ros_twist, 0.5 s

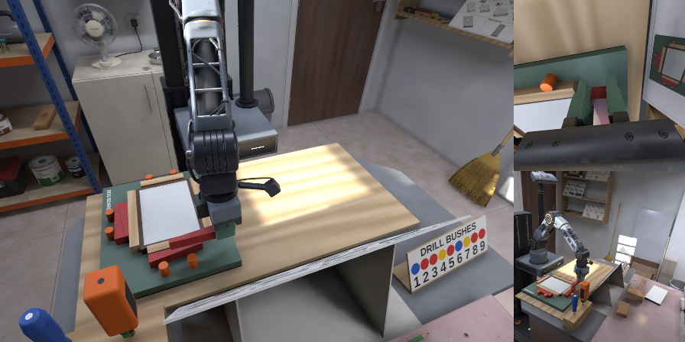R 538 -88 949, 0 1 -100, 100 1 0, 20. Base. Camera 932 -168 1420, -72 28 -63, 35 94 1

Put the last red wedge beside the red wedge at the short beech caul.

twist: {linear: {x: 0.000, y: -0.017, z: -0.022}, angular: {x: 0.00, y: 0.00, z: 0.07}}
gripper: {position: 0.014}
cmd_vel: {linear: {x: 0.000, y: 0.000}, angular: {z: 0.000}}
